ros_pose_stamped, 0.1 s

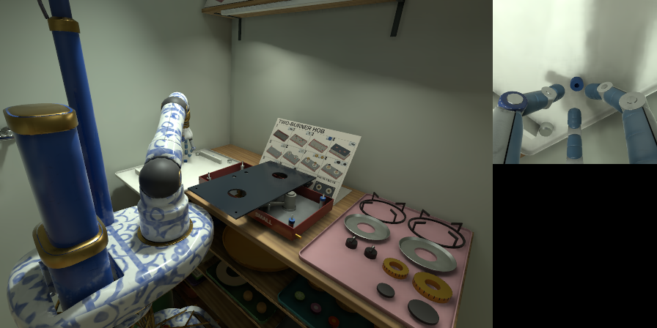R 458 505 50, 3 2 -100, -37 93 0, 29, tips 0 -23 146, 20 11 147, -20 11 147. Base. Camera -229 -592 527, 67 63 -38, 70 -72 4
pose: {position: {x: 0.4579, y: 0.5050, z: 0.0499}, orientation: {x: -0.189, y: 0.982, z: 0.006, w: 0.019}}
gripper: {position: 0.0295}
thumb: {thumb_x: 0.0000, thumb_y: -0.0226, thumb_z: 0.1464}
index: {index_x: 0.0199, index_y: 0.0110, index_z: 0.1468}
middle: {middle_x: -0.0200, middle_y: 0.0110, middle_z: 0.1470}
base: {forward: 0.0000, left: 0.0000, turn_left: 0.000}

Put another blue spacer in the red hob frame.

pose: {position: {x: 0.4550, y: 0.5050, z: 0.0310}, orientation: {x: -0.189, y: 0.982, z: 0.004, w: 0.015}}
thumb: {thumb_x: 0.0000, thumb_y: -0.0223, thumb_z: 0.1464}
index: {index_x: 0.0196, index_y: 0.0110, index_z: 0.1467}
middle: {middle_x: -0.0196, middle_y: 0.0111, middle_z: 0.1469}
